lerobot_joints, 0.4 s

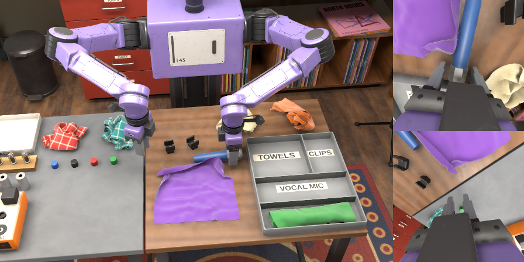R joints 122 43 63 97 -35 -103 13, 506 -200 123, 0 0 -100, 91 -41 0, 24. L joints 110 29 66 100 -47 -89 1, 474 84 29, -1 0 -100, -100 0 1, 61. Torso joints 616. Base. Camera 1461 -80 1177, -69 4 -72, 8 100 -2
{"right_j1.pos": 122.5, "right_j2.pos": 43.3, "right_j3.pos": 63.5, "right_j4.pos": 96.9, "right_j5.pos": -35.0, "right_j6.pos": -102.8, "right_j7.pos": 13.0, "right_grip.pos": 26, "left_j1.pos": 110.4, "left_j2.pos": 29.3, "left_j3.pos": 66.3, "left_j4.pos": 100.2, "left_j5.pos": -47.3, "left_j6.pos": -89.2, "left_j7.pos": 1.0, "left_grip.pos": 65, "t1.pos": 616.2, "forward.pos": 0.0, "left.pos": 0.0, "turn_left.pos": 0.0}

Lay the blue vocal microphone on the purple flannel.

{"right_j1.pos": 122.5, "right_j2.pos": 43.3, "right_j3.pos": 63.5, "right_j4.pos": 96.9, "right_j5.pos": -35.0, "right_j6.pos": -102.8, "right_j7.pos": 13.0, "right_grip.pos": 26, "left_j1.pos": 110.0, "left_j2.pos": 29.2, "left_j3.pos": 66.0, "left_j4.pos": 100.2, "left_j5.pos": -48.1, "left_j6.pos": -88.5, "left_j7.pos": 0.8, "left_grip.pos": 65, "t1.pos": 616.2, "forward.pos": 0.1, "left.pos": 0.0, "turn_left.pos": 0.0}
